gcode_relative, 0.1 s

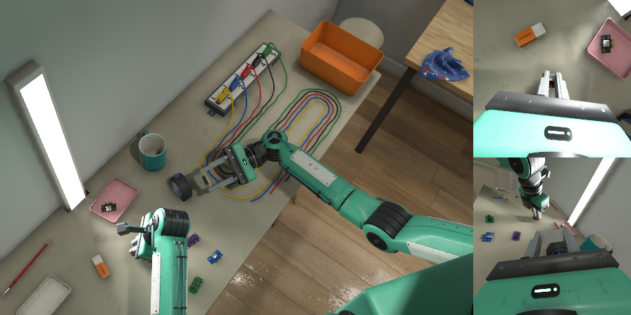R 611 194 124, -17 97 -17, 84 23 49, 44. L 515 417 26, 19 41 -89, 92 -39 2, 12. Camera 74 443 1219, 45 -27 -85, -32 -94 13

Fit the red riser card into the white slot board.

T1 G91 G1 X0.0 Y0.0 Z0.0 A0.0 B0.0 C0.0 S33.8
T2 G91 G1 X4.5 Y-7.9 Z9.0 A-1.5 B-1.0 C1.5 S0.1
